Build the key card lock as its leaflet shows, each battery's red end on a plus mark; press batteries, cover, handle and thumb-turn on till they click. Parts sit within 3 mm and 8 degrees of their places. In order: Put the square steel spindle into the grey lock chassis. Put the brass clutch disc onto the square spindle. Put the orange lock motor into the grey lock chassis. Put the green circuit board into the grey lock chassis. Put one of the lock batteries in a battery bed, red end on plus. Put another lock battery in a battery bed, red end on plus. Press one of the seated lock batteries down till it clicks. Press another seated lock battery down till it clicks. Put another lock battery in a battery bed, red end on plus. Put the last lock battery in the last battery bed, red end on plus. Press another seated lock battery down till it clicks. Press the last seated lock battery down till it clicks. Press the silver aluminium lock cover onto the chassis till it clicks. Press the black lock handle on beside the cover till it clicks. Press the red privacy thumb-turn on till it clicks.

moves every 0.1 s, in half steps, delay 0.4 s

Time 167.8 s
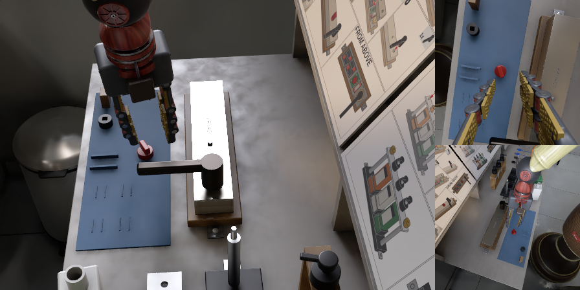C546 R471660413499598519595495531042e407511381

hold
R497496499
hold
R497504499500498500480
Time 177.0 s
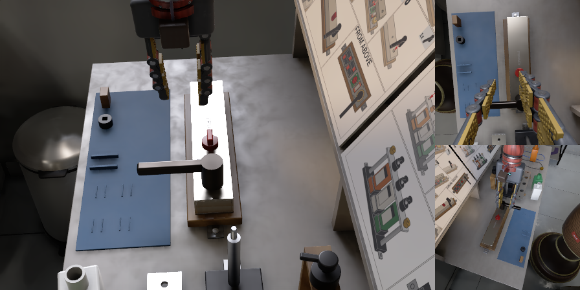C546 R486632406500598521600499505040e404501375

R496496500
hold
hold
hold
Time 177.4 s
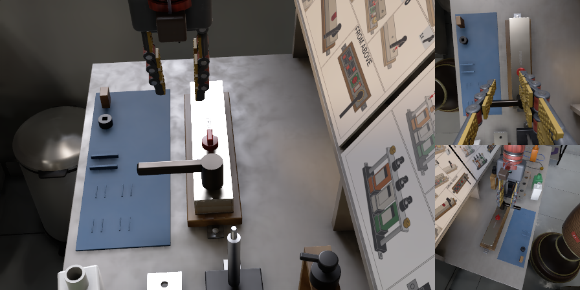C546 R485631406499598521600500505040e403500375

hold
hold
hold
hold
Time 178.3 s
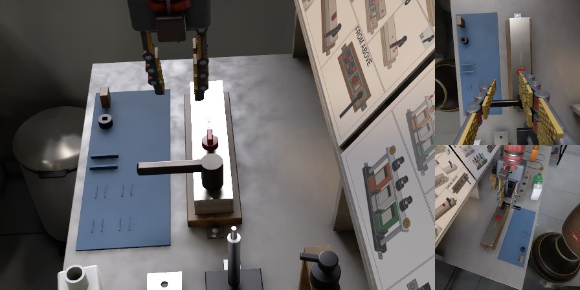C546 R485630406499598521600500505040e403500375

done
